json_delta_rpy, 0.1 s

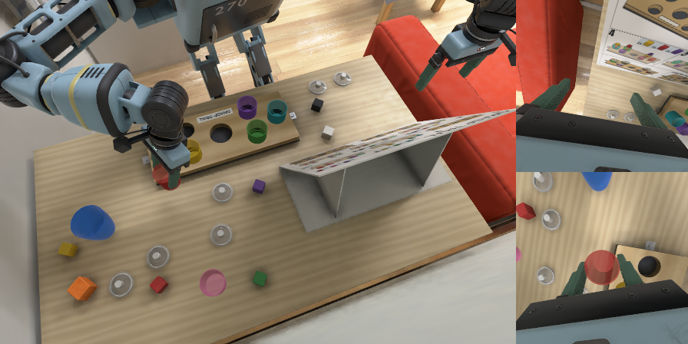R 426 -390 96, 8 -33 -94, -97 -24 0, 54. L 561 276 192, 0 -1 -100, -15 -99 1, 110. Base. Camera 784 -329 732, -37 19 -91, 48 88 -1

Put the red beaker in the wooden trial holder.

{"right": {"position": {"x": -18.1, "y": 2.4, "z": 1.0}, "rotation": {"roll": -0.3, "pitch": -0.1, "yaw": -3.7}, "grip": 0.40}}
